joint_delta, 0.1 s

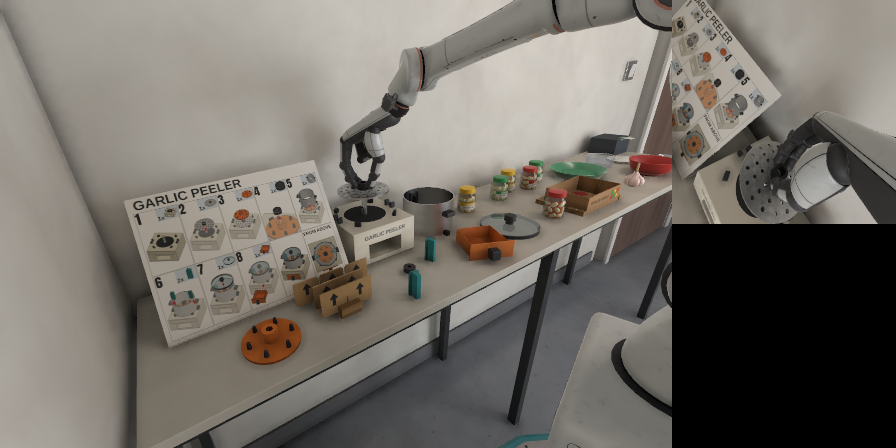R joints 11 13 92 7 47 -44, 708 -57 194, 1 0 -100, 99 16 1, 19, tips 22 47 176, 34 87 178, 9 87 177, -14 61 79, -31 59 72. Torso joints 401. Base. Camera 172 574 463, 65 -63 -42, -72 -69 -8

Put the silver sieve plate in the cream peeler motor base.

R503505518523475489485t502513497i499493498m500495498r500500500l501499501 B500500500
